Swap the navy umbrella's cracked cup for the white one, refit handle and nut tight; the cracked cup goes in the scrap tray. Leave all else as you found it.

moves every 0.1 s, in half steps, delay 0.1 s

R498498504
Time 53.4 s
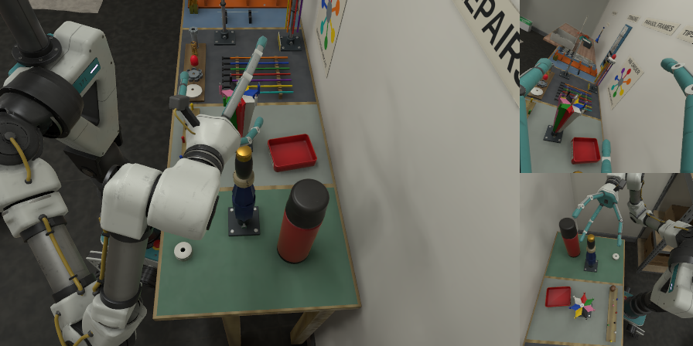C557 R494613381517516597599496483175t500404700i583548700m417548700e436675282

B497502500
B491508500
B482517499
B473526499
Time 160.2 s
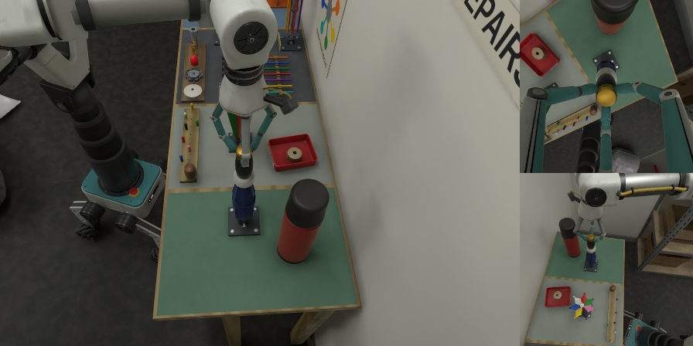C557 R499644364500600500429500429031t500478699i519512699m481511699e407572358

R498498501500366500500t500495500i507503499m495503500
R498498504500362500500t500495501i507503500e507536474
R498498504500360500500i504503500m496503500
R497496503500360500500e508530481
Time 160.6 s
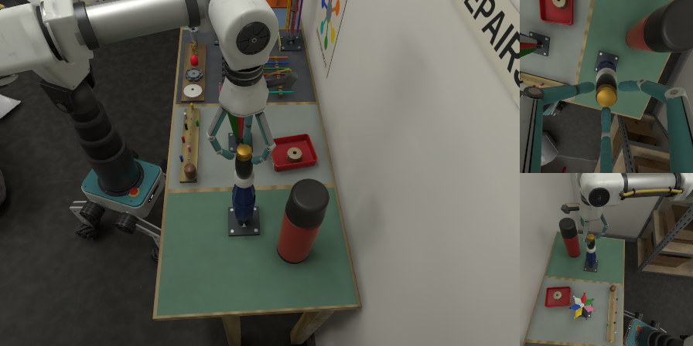C557 R499644364500600500503500400044t500472700i525514699m476514699e407578353

R497498503500360500500t500499500e507522486
R498496501500362500500
R500498503500362500500e510522490
R498498504500360500500
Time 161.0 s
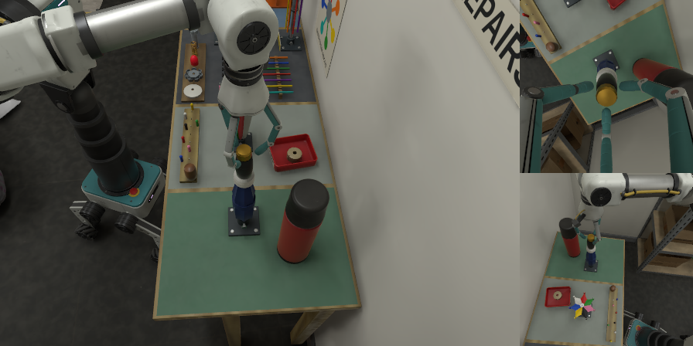C557 R499644364500600500576500435045t500471700i525515699m475515699e408582350

R498498504500360500500
R498498504500360500500e508528488
R498496501500360500500
R498496504500360500500e508524491
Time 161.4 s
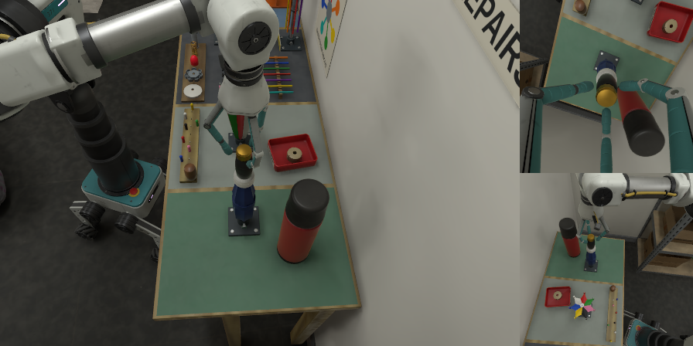C557 R499644364500600500599500513045t500471700i525515699m475515699e409586348

R497498503500360500500
R498498504500360500500e509524492
R500498503500360500500
R498498504500362500500e508522494
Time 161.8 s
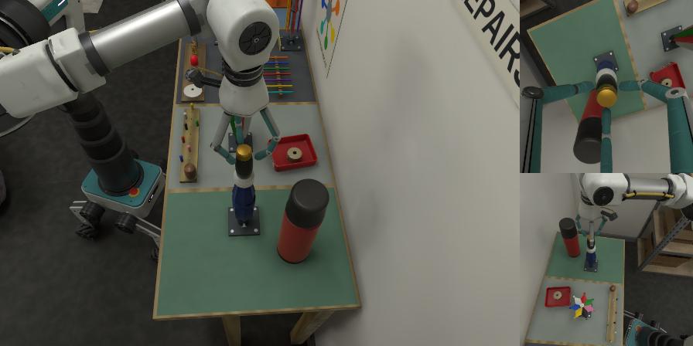C557 R499644364500600500557500582045t500471700i525515699m475515699e410590347

R498498504499362498500
R497498503499360498500e505518493
R497496503499360498500
R500496503500360500500
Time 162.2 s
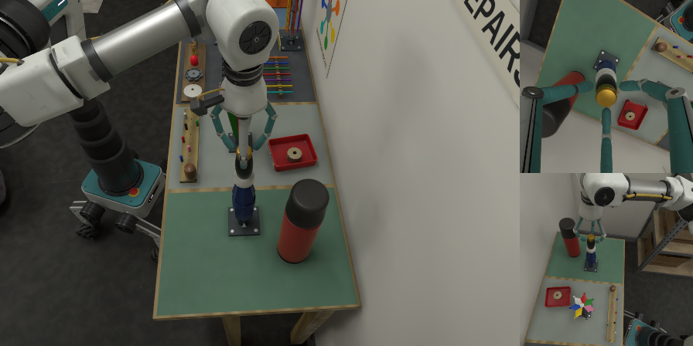C557 R499644364500600500477500597045t500471700i525515699m475515699e411594345

R498498504500360500500e510520497
R498498504500360500500
R498498504500360500500
R497496503500360500500e509518498
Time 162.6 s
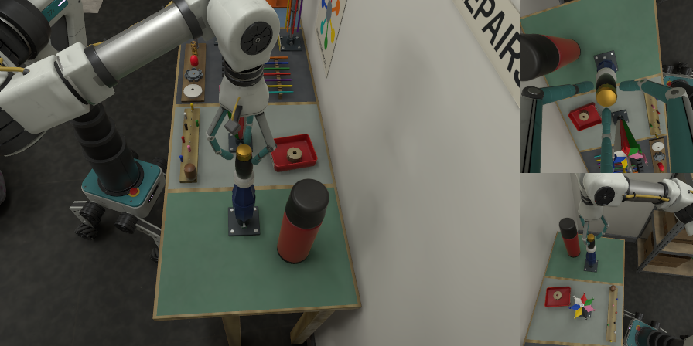C557 R499644364500600501412500548045t500471700i525515699m475515699e412597345

R498498501499362498500
R498496504499368498500
R498496504499406498500e503512497
hold
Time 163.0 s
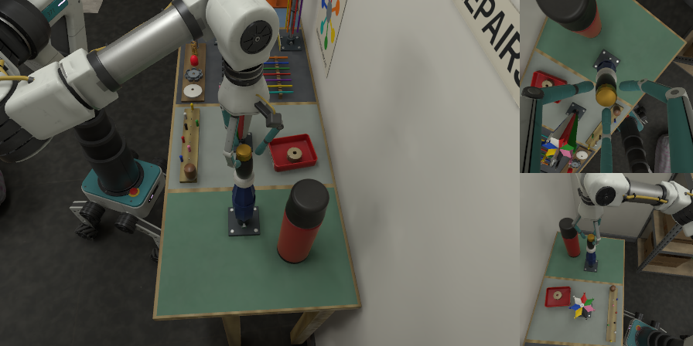C557 R499644364500600500403500474045t500471700i525515699m475515699e413600344

R500498503500484500500
hold
R497498503
hold
Rt500506500i496497500m504498500
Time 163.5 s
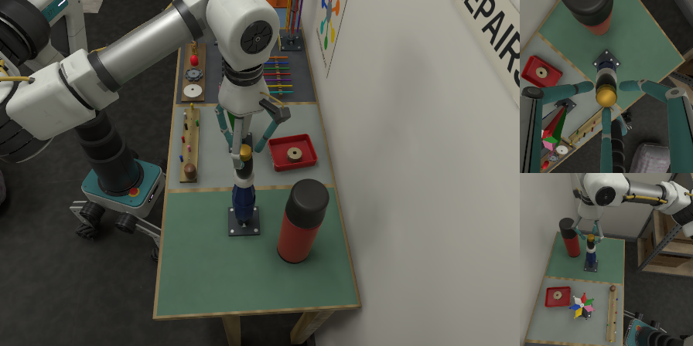C557 R499644364500600500405500468045t500471700i525515699m475515699e413600344

R497496503500502500500t500511500i491495500m509495500
Rt500511500i490494500m509494500
R498496504500504500500t500505500i496498500m503498500
Rt500504498i497498499m503498499
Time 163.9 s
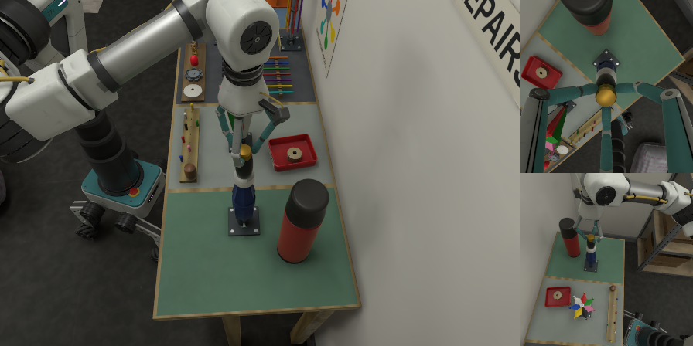C557 R499644364500600500405500468029t500479700i518510700m482511700e413600344

R498498504500504500500t500512496i488493496m512493496
R497498503500520500500t500519493i478487491m521487491
R497498503500550500500t500521493i475486490m524486490
R497496503500584500500t500520493e498492501
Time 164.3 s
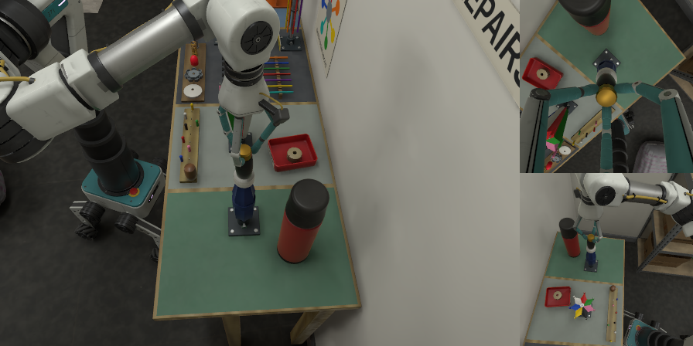C557 R499644364500600500403500476026t500481699i518509699m483510699e413600344

R497496503498612501500i475487490
R497496503498628501500e497484505
R497496503500636500500
R495496504499640498500e494484502
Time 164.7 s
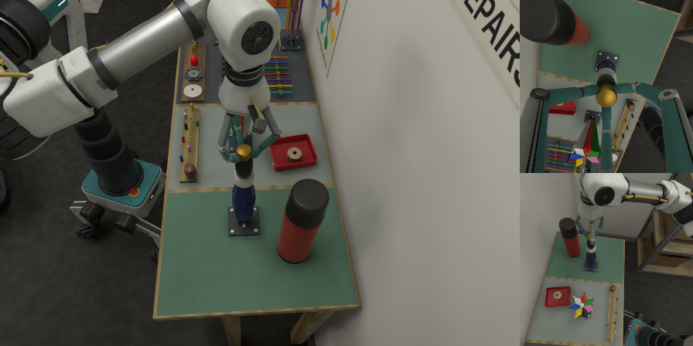C557 R499644364500600500408500540026t500481699i517510699m483510699e412597345

R495496504499640498500
R495496504500640500500e495482504
R497496503500640500500
R497496503500640500500e495480507
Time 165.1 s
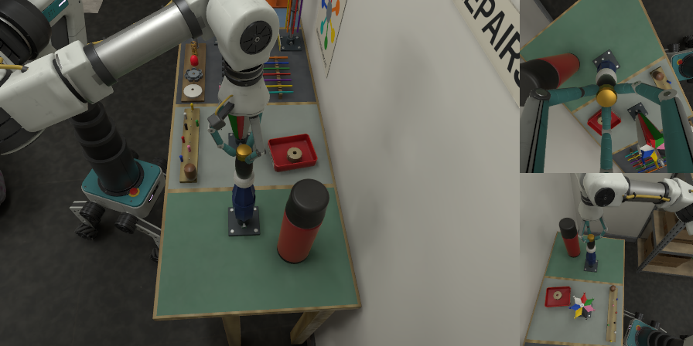C557 R499644363500600500468500595026t500482699i517510699m483510699e411594345

R498496504500640500500
R498496504500640500500e496482508
R498496504500640500500
R498496504500640500500e496482508
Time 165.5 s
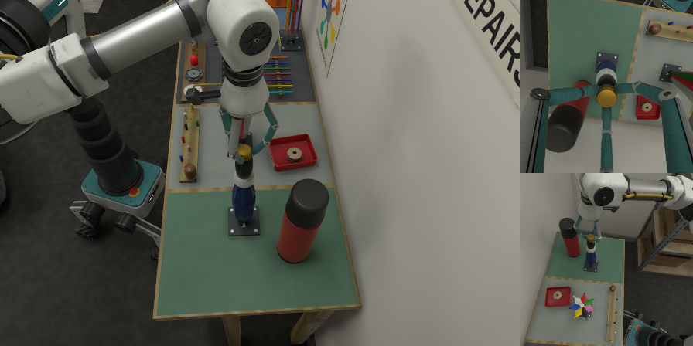C557 R499644363500600500549500587026t500482699i517510699m483510699e410590346

R498496504500640500500
R498496504500640500500e496478511
R498496504500640500500
R498496504500640500500t500518494i474488489e495476512
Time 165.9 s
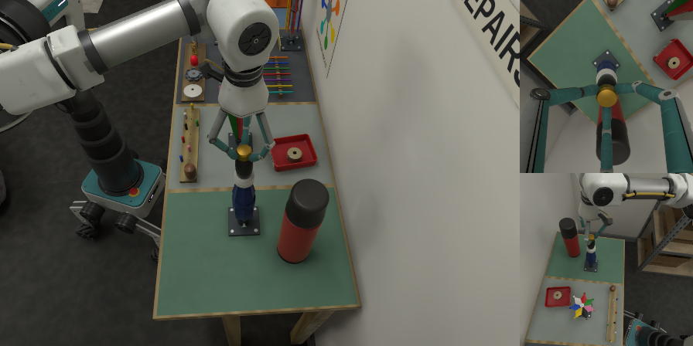C557 R499644364500600500598500522026t500482699i517510699m483510699e409586348

R498496504500640500500
R498496504500640500500e496476514
R498496501498640501500
R498496501498640501500e497474518
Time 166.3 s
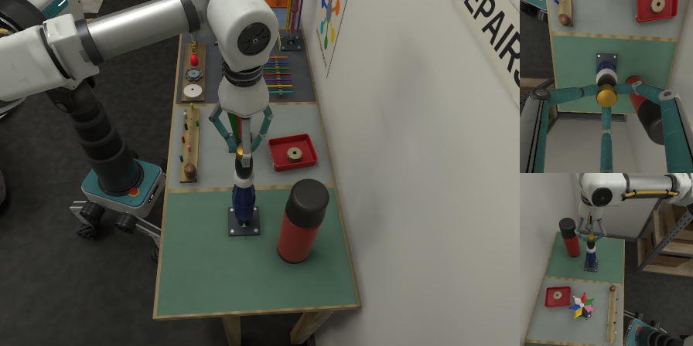C557 R499644364500600500582500442026t500482699i517510699m483510699e408582351

R497496503500640500500
R497496503499640498500
R497496503499640498500e498474520
R497496503500640500500
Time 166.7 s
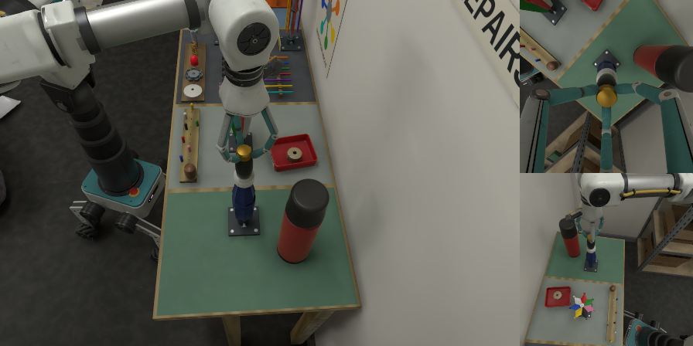C557 R499644364500600500512500401026t500482699i517510699m483510699e407577353

R497496503500640500500e499472527
R497496503500640500500
R497496503500638500500e501472530
R497496503500614500500
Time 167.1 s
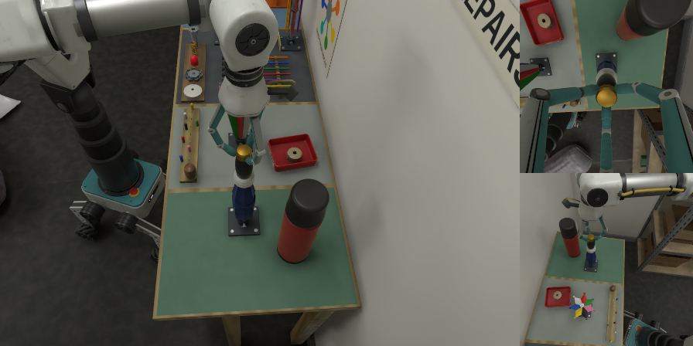C557 R499644364500600500434500425026t500482699i517510699m483510699e406572358

R497496503500570500500
hold
hold
hold
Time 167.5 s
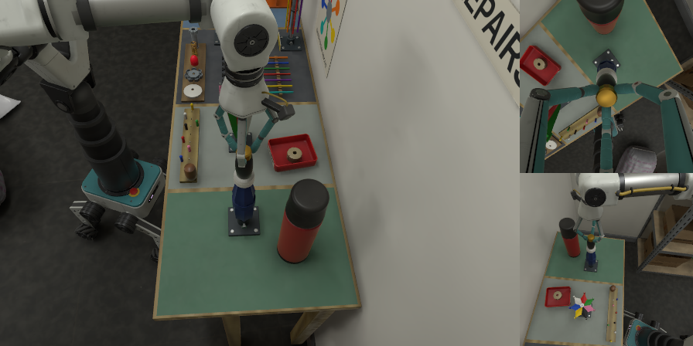C557 R499644364500600501410500457026t500482699i517510699m483510699e406570360

hold
R495496504498498501500t500509498i487494496m512494496
R495496504498490501500t500499500i500500501m500500501
R497496503500462500500i501501500m499501500
R497498503500430500500t500499500i501501500m499501500e503518485
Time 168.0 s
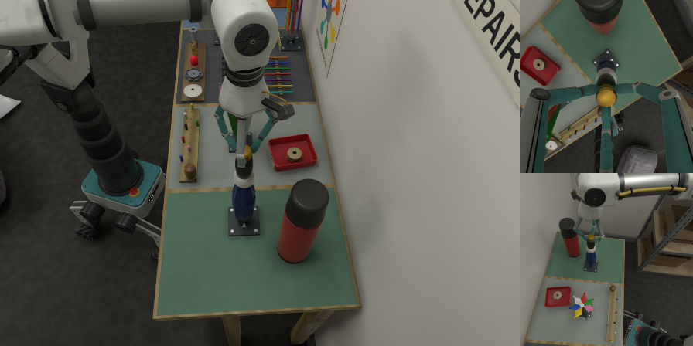C557 R499644364499600500411499454029t500479699i518511700m482510699e407570360

R497498503500398500500t500499499i501501499m499501499
R497498503500378500500t500498500i502501500m498502500
R497498503500366500500t500493500i506503500m495503500e504534471
R498498501500362500500
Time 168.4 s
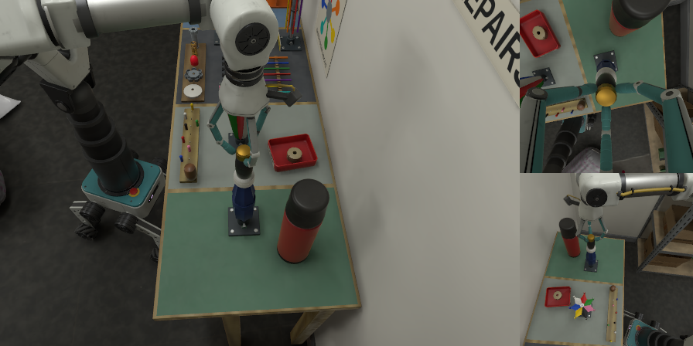C557 R499644364500600500453500412034t500477699i520512699m480512699e407575355

R498496504500360500500m496502500
R499498506500360500500e508534478
R498498504500360500500i501500500
R500498503500360500500e506528485
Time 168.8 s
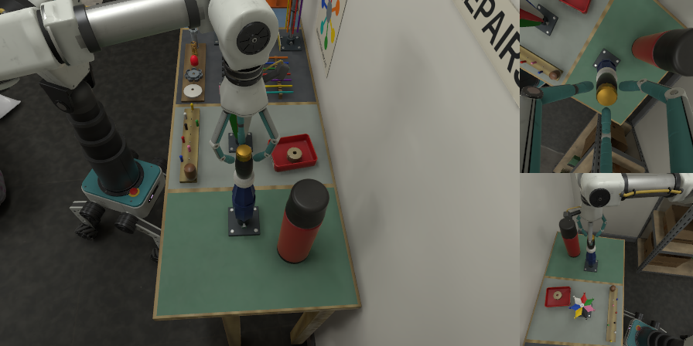C557 R499644364500600500534500406045t500471699i525514699m475514699e408580352

R497498503500362500500
R500496503500362500500
R498496504500360500500e510528487
R498498504500360500500
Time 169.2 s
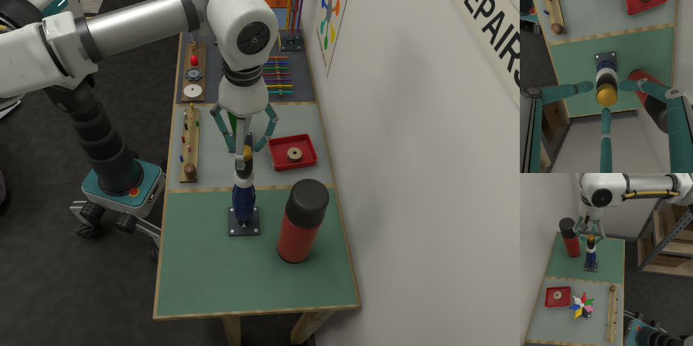C557 R499644364500600500592500462045t500471699i525514699m475514699e408585349

R497498503500360500500
R497498503500360500500e510526490
R500498503500360500500
R498496504498360501500e509520495
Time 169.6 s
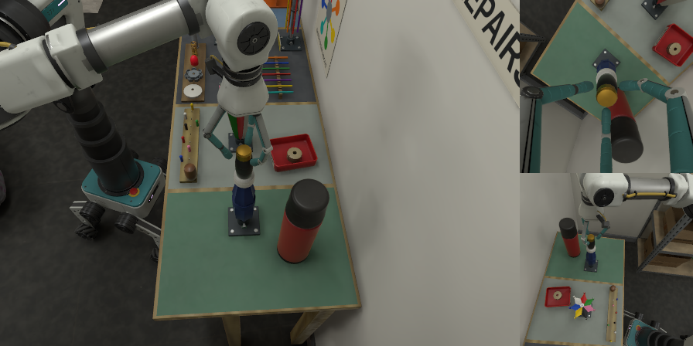C557 R499644363500600500590500543045t500471699i525514699m475514699e409589347

R498498504498362501500
R498496504500362500500e509520495
R498498504500360500500
R497498503500360500500
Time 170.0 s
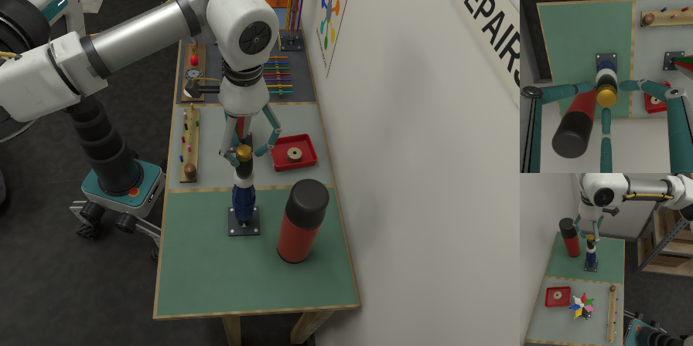C557 R499644364500600500529500596045t500471699i525514699m475514699e411592346

R497498503500360500500e508524494
R500498503500360500500
R500496503500360500500e506516498
R498498504499360498500
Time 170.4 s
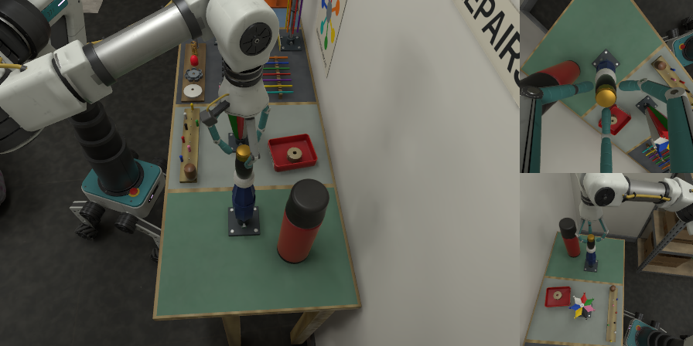C557 R499644364500600500448500585045t500471699i525514699m475514699e412596345

R498496504499360498500
R497498503500360500500e506516498
R498498501500362500500
R498496504500368500500
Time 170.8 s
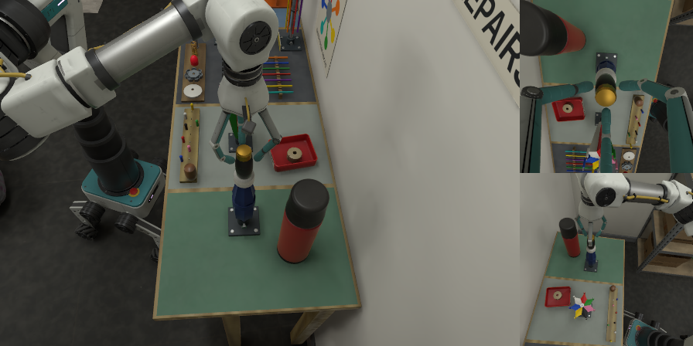C557 R499644363500600500402500518045t500471699i525514699m475514699e413599344

R498496504500406500500
hold
hold
R498498504
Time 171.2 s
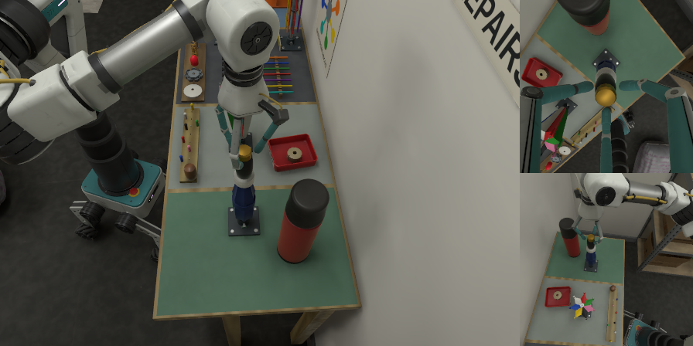C557 R499644363500600500405500468045t500471699i525514699m475514699e414600344

hold
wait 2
Rt500502500i498499500m502499500
R498498504499502498500t500508500i493496500m507497500
Rt500511500i490494500m510495500
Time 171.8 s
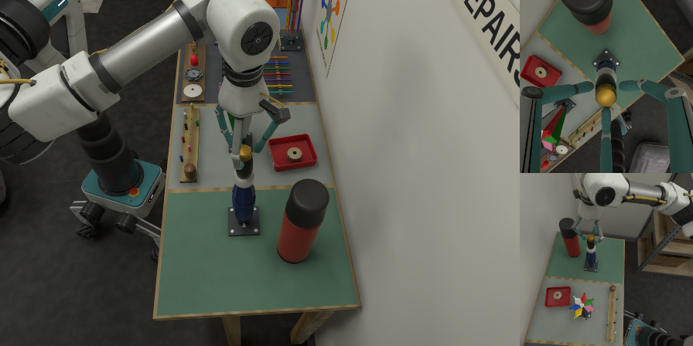C557 R499644364500600500405500468039t500474699i523513699m477513699e413600344

R498496504500504500500t500502500i497499500m503499500
R498496501500504500500t500509497i487493496m512493496
R498496501500508500500t500520493i475485489m524486490
R497496503500532500500t500528489i466480483m533481484e498492501
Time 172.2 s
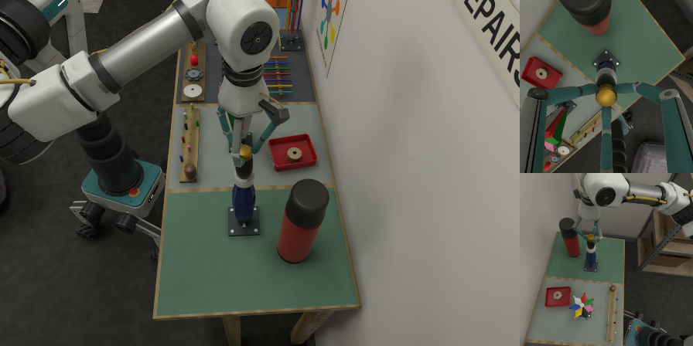C557 R499644364500600500404500470027t500480698i517510699m483510698e413600344

R497496503500560500500t500526490i468481484
R497496503500594500500m531481485
R497496503500618500500e497488503
R497496503500634500500i468480484
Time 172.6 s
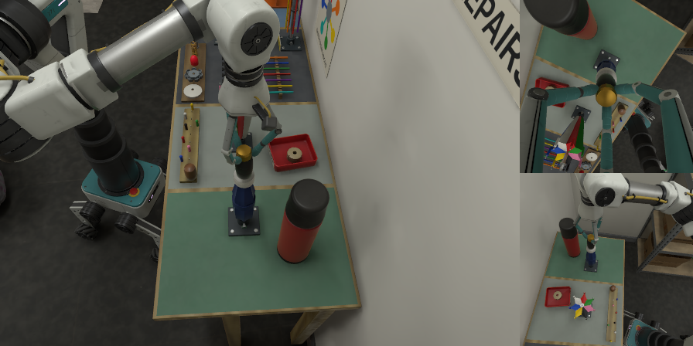C557 R499644364500600500402500518025t500481698i516510698m484510698e413599344

R497496503500638500500
R497496503500640500500e498484504
R497496503498640501500
R497496503498640501500e495480507
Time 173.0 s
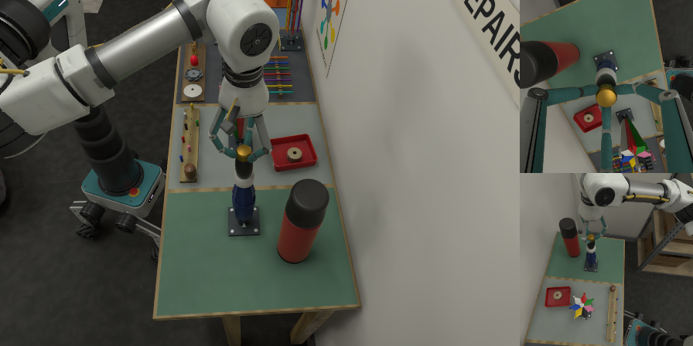C557 R499644364500600500447500585025t500481698i516510698m484509698e412596345

R497496503500640500500
R497496503499640498500t500522493i473481487m528484488e497482505
R497496503500640500500t500518495i478483490m523486491
R497494503500640500500t500520493i474481488m527484488e496480508
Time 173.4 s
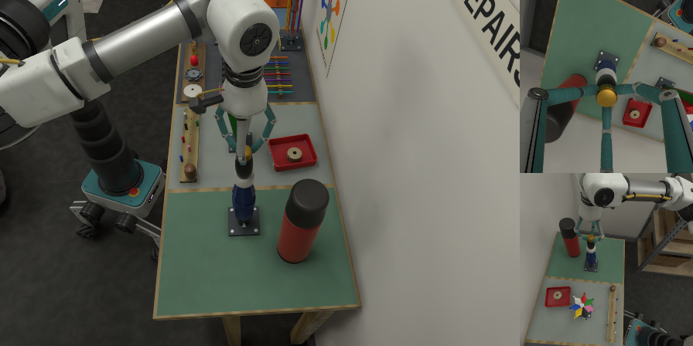C557 R499644364500600500527500596026t500480698i517510699m484510698e410592346

R497496503500636500500t500522492i472481486m528483487
R497496503500612500500t500525491i468479484m531481485
R497496503500586500500
R497494503500568500500e501488507
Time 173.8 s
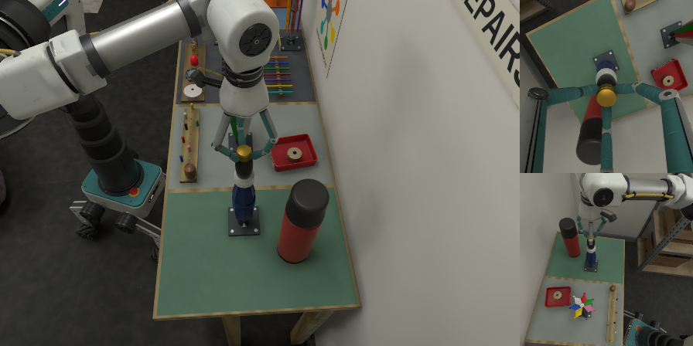C557 R499644364500600500583500556025t500481698i517510699m485510698e410590347

R497494503500560500500
R495494504500558500500
R497494505500558500500
R498496504498558501500
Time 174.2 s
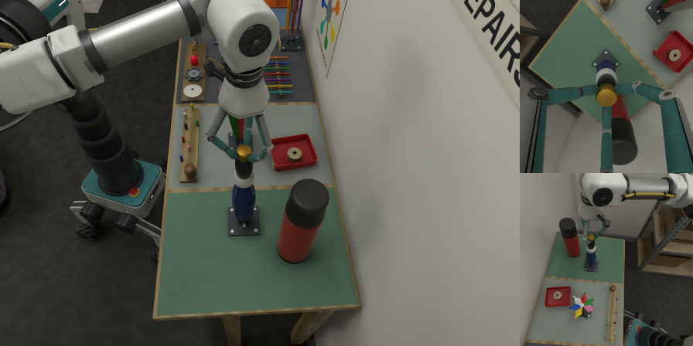C557 R499644363500600501597500523025t500481698i517510699m485510698e409588347

R498496504498558501500e502490509
R495496504500558500500
R495494504499558498500
R497496503499558498500
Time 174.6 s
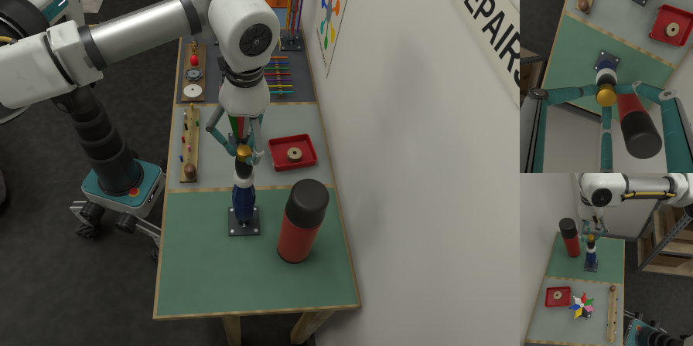C557 R499644363500600500599500488025t500481698i517510699m485510698e409586348

R498494504500558500500
R498494504500558500500e501492507
R498496504500558500500
R498494504500558500500
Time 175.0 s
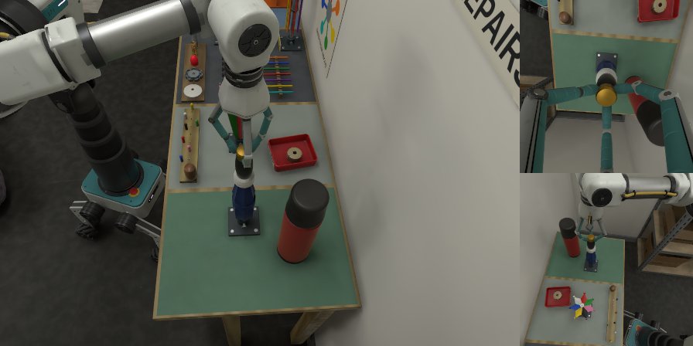C557 R499644363500600500589500455025t500480698i517509699m485510698e408584349

R498496504500556500500
R498496504500544500500e501492507
R498494504500532500500m529480486
R498494504500524500500
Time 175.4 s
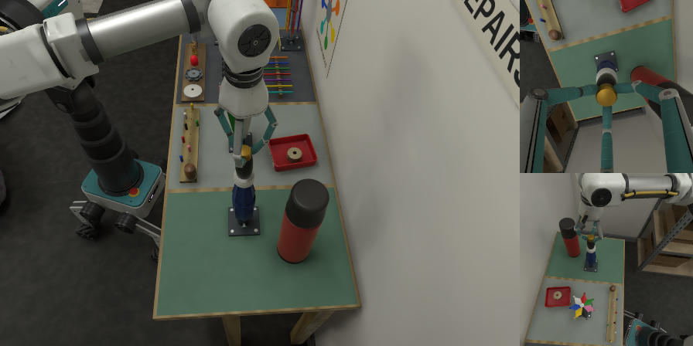C557 R499644363500600500573500432025t500480698i517508699m485511698e408582350

R498496504500520500500
R498496504499520498500i467482484m528478485
R498494504499518498500
R498494504500520500500i465484484m526476485
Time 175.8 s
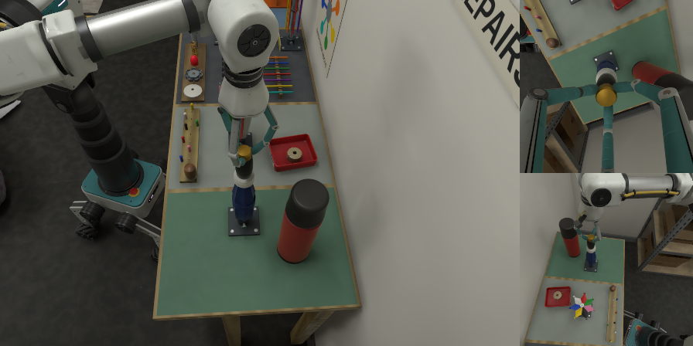C557 R499644363500600500565500424025t500480698i518507698m486512698e408582350

R498498504500500500500
hold
Ri465485484m526475485
hold
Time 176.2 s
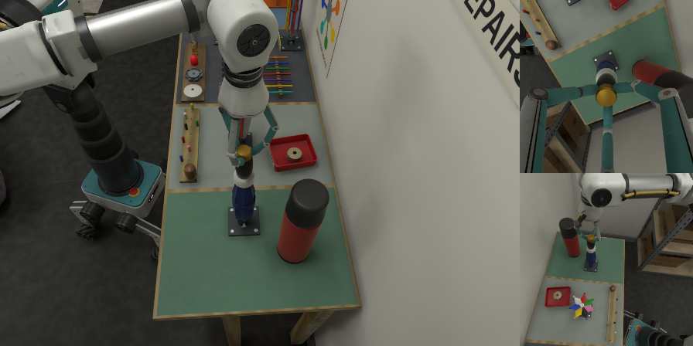C557 R499644363500600500564500424025t500480698i517508698m485511698e408582350

hold
R498496504500510500500
R498496504500520500500m526474485
R498496504500526500500
R498496504500528500500
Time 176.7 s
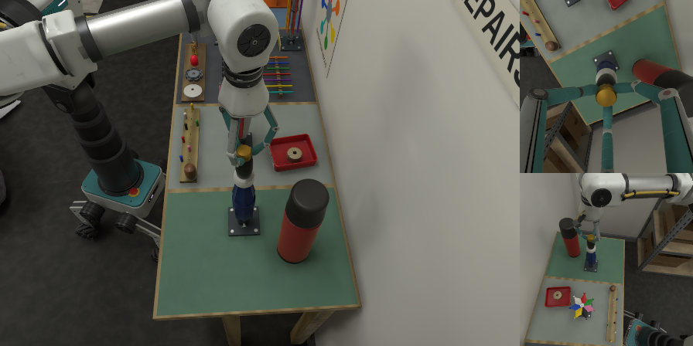C557 R499644363500600500559500420025t500480698i517508698m485511698e408582351

R498496504500530500500i465486484m526473485
R498496504500530500500
R498496504500530500500e499492506
R498496504499528498500m525472485
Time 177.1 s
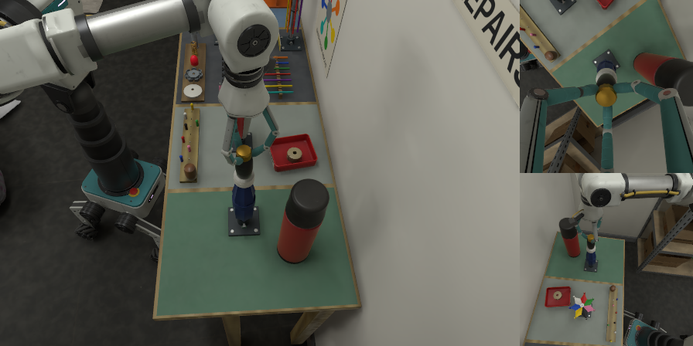C557 R499644363500600500545500411025t500480698i517508698m485511698e408581351

R498496504499524498500
R498496504500518500500i464487484
R498496504500514500500
R498498504500496500500i464488484m524471485
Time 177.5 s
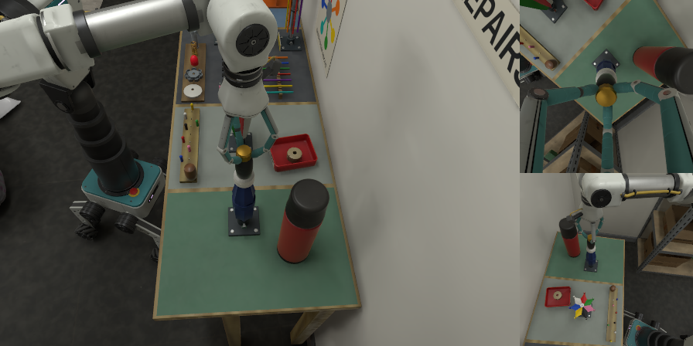C557 R499644363500600500533500406025t500480698i517507698m485511698e407580352

hold
hold
hold
Ri464488484m524470485
